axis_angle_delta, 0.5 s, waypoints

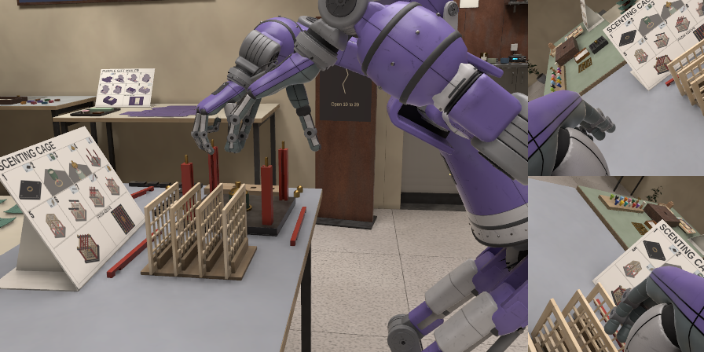R 536 152 259, -1 0 -100, 87 49 -1, 25, tips 15 27 124, 24 66 125, 7 67 125, -10 40 66. L 368 440 325, 0 0 -100, -100 0 0, 96, tips 15 12 123, 21 -106 124, 4 -106 125, -13 -107 122. Base. Camera 246 1229 481, 17 -95 -25, -99 -17 -2

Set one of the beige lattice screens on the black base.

right position: 5.4 1.4 -0.8; rotation: 0.01 -0.03 -1.00 21.4; thumb: 0.0 0.0 0.0; index: 0.0 0.0 0.0; middle: 0.0 0.0 0.0; ring: 0.0 0.0 0.0
left position: 0.0 0.0 -0.1; rotation: -0.63 -0.66 -0.40 0.1
base: 0.0 0.0 0.0
